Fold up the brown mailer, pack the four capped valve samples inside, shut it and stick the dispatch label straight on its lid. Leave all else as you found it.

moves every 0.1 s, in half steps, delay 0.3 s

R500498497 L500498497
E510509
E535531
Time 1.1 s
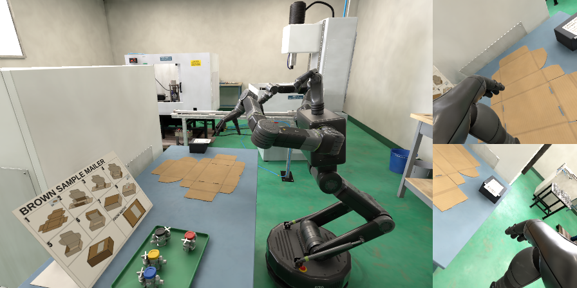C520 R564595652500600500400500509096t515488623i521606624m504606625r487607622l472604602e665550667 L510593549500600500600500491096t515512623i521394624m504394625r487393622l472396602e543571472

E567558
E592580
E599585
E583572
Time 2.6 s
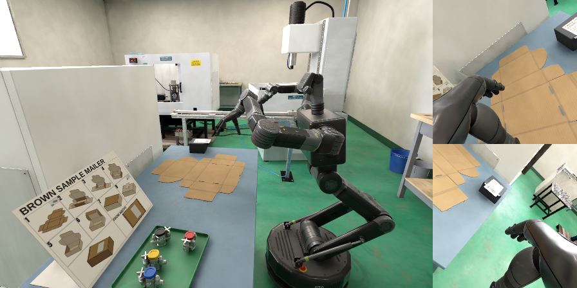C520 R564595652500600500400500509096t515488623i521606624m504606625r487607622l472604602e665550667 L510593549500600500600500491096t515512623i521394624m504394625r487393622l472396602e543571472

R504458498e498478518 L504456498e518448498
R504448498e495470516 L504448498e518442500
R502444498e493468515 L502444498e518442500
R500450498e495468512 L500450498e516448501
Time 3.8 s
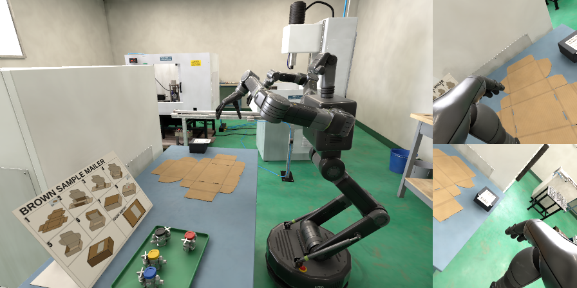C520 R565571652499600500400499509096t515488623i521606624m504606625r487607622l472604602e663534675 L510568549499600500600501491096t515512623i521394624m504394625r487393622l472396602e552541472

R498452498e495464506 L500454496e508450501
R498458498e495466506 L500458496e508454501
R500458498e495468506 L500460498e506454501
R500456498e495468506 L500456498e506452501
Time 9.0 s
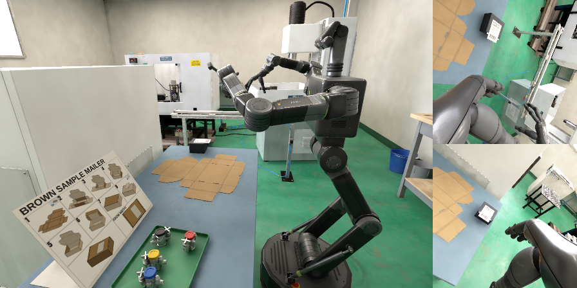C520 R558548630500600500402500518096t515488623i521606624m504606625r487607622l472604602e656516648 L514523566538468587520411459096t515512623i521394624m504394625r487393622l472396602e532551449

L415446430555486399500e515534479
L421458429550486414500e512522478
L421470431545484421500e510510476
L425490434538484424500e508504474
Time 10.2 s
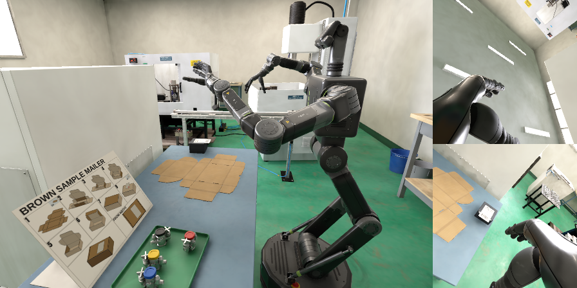C520 R558548630500600500402500518096t515488623i521606624m504606625r487607622l472604602e656516648 L462518528403489523475536410096t515512623i521394624m504394625r487393622l472396602e539562434

L511578437509490421500e515492467
L515586432512486417500e514500473
L511598437512478419500e512516488
L507620446509468423500e509536507
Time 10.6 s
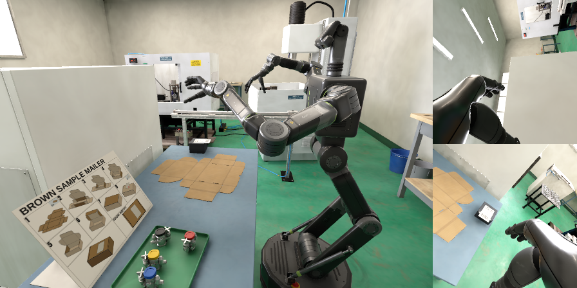C520 R558548630500600500402500518096t515488623i521606624m504606625r487607622l472604602e656516648 L461540518412543518505547412096t515512623i521394624m504394625r487393622l472396602e542561427

L505630459506460430500e506544521
L506632464503458437500e507550529
L513628467500456443500e508552533
L521622470497456450500e510550533
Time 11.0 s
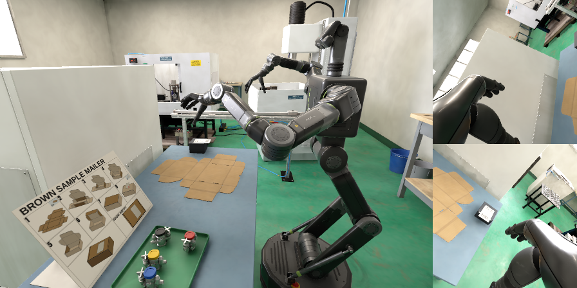C520 R558548630500600500402500518096t515488623i521606624m504606625r487607622l472604602e656516648 L465564506448585510548539421096t515512623i521394624m504394625r487393622l472396602e544567427

L525610471496458456500e511546530
L528594473495462460500e513540526
L529580479494468467500e510534525
L527566481495472472500e512530520
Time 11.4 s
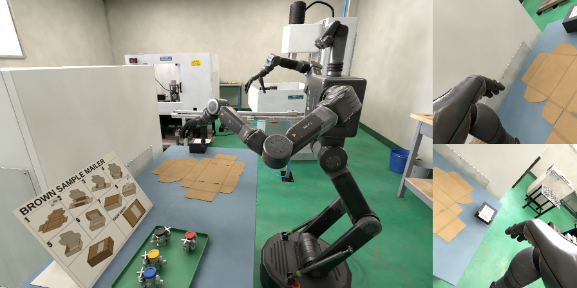C520 R558548630500600500402500518096t515488623i521606624m504606625r487607622l472604602e656516648 L469592499485599499581512442096t515512623i521394624m504394625r487393622l472396602e547578433

L524554484496476478500e511524516
L520540486495482485500e508516511
L514528489496488489500e505512507
L509514494499492494500
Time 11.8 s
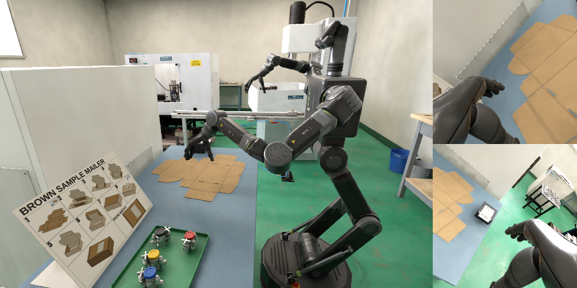C520 R558548630500600500402500518096t515488623i521606624m504606625r487607622l472604602e656516648 L476609494509599496592490463096t515512623i521394624m504394625r487393622l472396602e549584438

hold
L502498498500500500500
L500498498
hold
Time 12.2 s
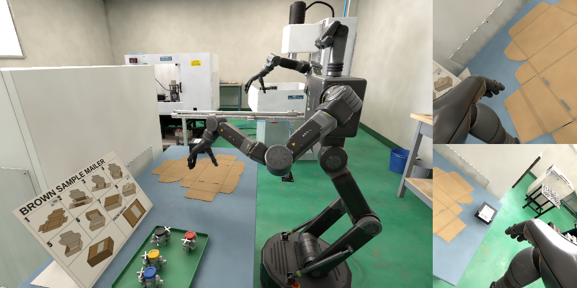C520 R558548630500600500402500518096t515488623i521606624m504606625r487607622l472604602e656516648 L479614493517599495594483471096t515512623i521394624m504394625r487393622l472396602e550586439

hold
hold
hold
L501496496
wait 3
Re496506503
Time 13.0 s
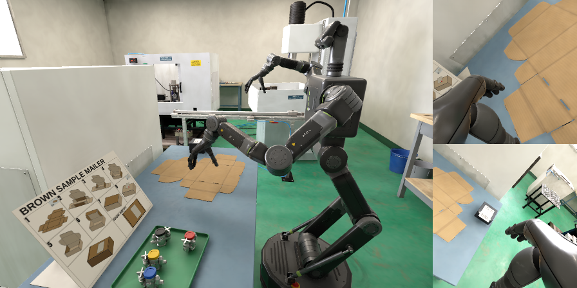C520 R558548630500600500402500518096t515488623i521606624m504606625r487607622l472604602e656516648 L479614493516599495594483471096t515512623i521394624m504394625r487393622l472396602e550586438

Re492524510
Re486534513 L500500498
R493510493e478542516 L498506498
R475536484500502498500 L492516501500500502500
R459560475e422594530 L486528502
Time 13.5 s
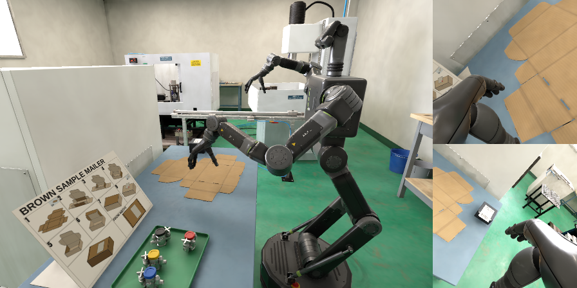C520 R558548630500600500402500518096t515488623i521606624m504606625r487607622l472604602e654520650 L479614492516599495594483471096t515512623i521394624m504394625r487393622l472396602e550586438

R448574470500502498500e398636520 L482534503501500504500
R444576467500504498500e397630506 L480536503
R445578467 L482534503503500504500
R447578465502504498500 L484534503503500506500
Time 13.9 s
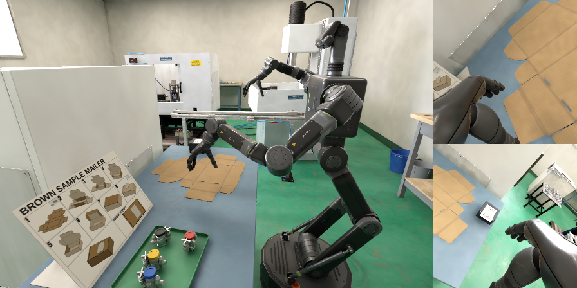C520 R552557627501600499402501519096t515488623i521606624m504606625r487607622l472604602e639540654 L477618493516599495594484471096t515512623i521394624m504394625r487393622l472396602e550587440

R449580464501504496500 L484536501
R447580465 L484536503501500504500
R445580467500502498500 L484534503501500504500
R445580467500504498500e447568465 L486534502501500504500
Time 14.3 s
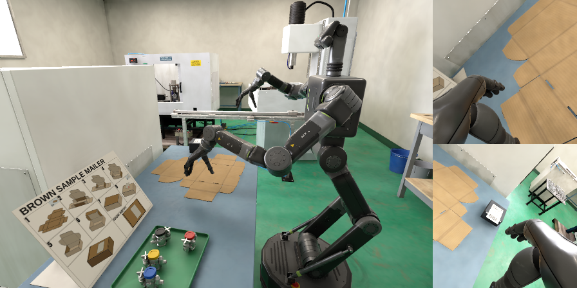C520 R540575620504600499402504522096t515488623i521606624m504606625r487607622l472604602e623558652 L472626494513599496595487471096t515512623i521394624m504394625r487393622l472396602e551589442

R445580467500504498500 L490532502
R447582465500504498500 L494530501
R447578467 L496528501
R445580467500504500500 L496528501
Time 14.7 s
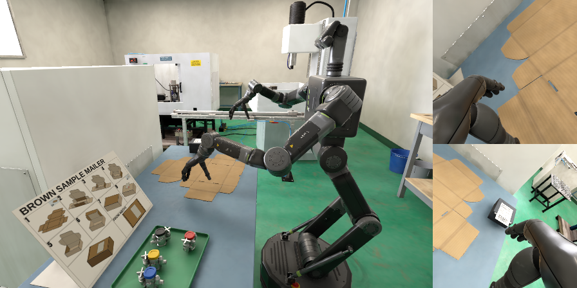C520 R528592613506600498403506524096t515488623i521606624m504606625r487607622l472604602e611572645 L469634495511599496595489471096t515512623i521394624m504394625r487393622l472396602e551590445

R445580467500504498500 L494528501
R446580469500504498500 L494528501
R446580469 L496522501
R446580469500504500500 L498514500
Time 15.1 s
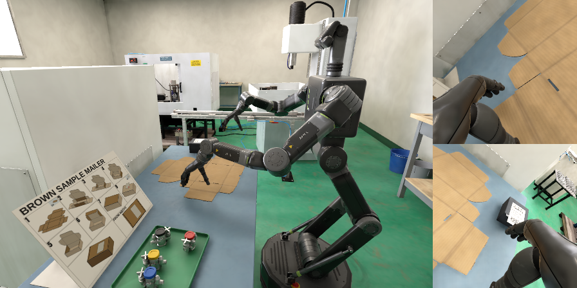C520 R516610606508600498404508526096t515488623i521606624m504606625r487607622l472604602e602582636 L468641496511599496595489471096t515512623i521394624m504394625r487393622l472396602e551591448

R453578474500504498500 L500508498
R460576483 L502506498
R470574493 L504506497
R480570501 L502506500
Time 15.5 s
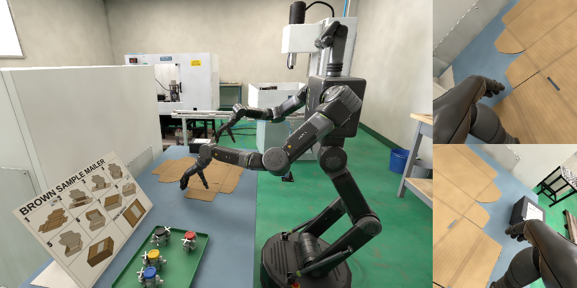C520 R504628600510599497405510528096t515488623i521606624m504606625r487607622l472604602e594589625 L466646496511599497595489471096t515512623i521394624m504394625r487393622l472396602e551592449

R491554506 L502508500
R499532504 L502508500
R502522502 L504508499
R502518502 L504510497
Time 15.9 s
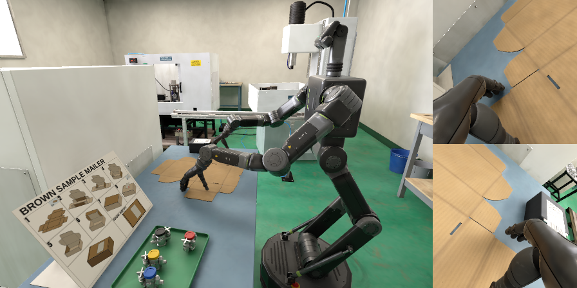C520 R498644598511599497405511529096t515488623i521606624m504606625r487607622l472604602e592593619 L466647496510599497595489471096t515512623i521394624m504394625r487393622l472396602e552592450

R500512500 L504510497
hold
hold
R514506498 L517508495m500499501
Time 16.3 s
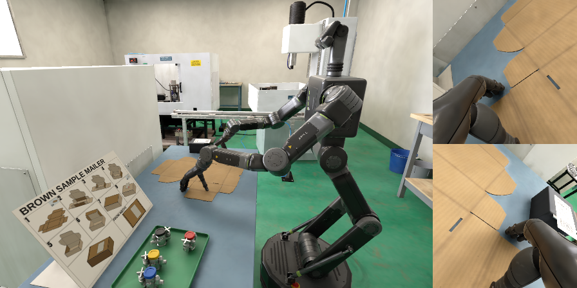C520 R498648599509600497405510529096t515488623i521606624m504605625r487607622l472604602e592594618 L466648496509600497595491471096t515512623i521394624m504394625r487393622l472396602e552592450

R525504494m501502501 L530506489
R533502492 L540506487
R535502490e521500515 L546506486501498496500m500505501
R537502491499498496500m500495501 L550504485499496496500m500506502
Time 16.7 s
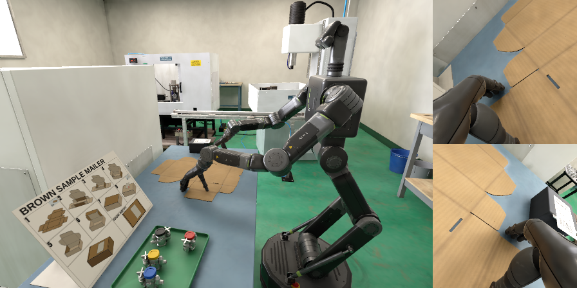C520 R499648598508600497405509529096t515488623i521606624m504609624r487607622l472604602e594595619 L468648496508600497595491471096t515512623i521394624m504389624r487393622l472396602e554594447

R539502491499496496500m500494501 L552504485m500507502
R545502488m500494501 L558506486499496496500m500507502
R551502487499496496500m500494501 L566506482m500507501
R556502486 L570506482499496494500i500501500m500507501
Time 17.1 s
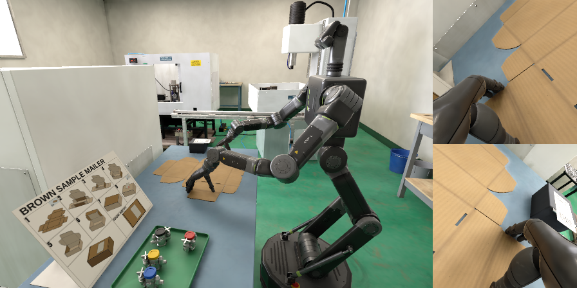C520 R506648596509600498404509528096t515488623i521606624m504610625r487607622l472604602e599595622 L476648493508600497596491472096t515512623i521393624m504390625r487393622l472396602e560598440

R557504488497496496500i500499500m500495501 L570506482499496494500m500507501
R555504488498496498500 L568506482499496496500
R554504486499496496500m499496501 L570506482499496496500e540504461
R556502486499496496500 L570506482499496494500
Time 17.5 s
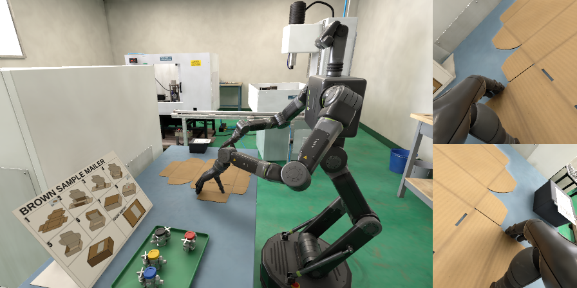C520 R515648594509600498404509526096t515488623i521606624m504607625r487607622l472604602e607596625 L489648490508600498596492475096t515512623i521394624m504393625r487393622l472396602e569601432

R556502486499496496500 L568506482499496494500
R555504488499496496500m500496501 L570506482499496494500
R553504487499496496500i500501500 L568506482499496496500
R551504487499496496500 L562506483499496496500
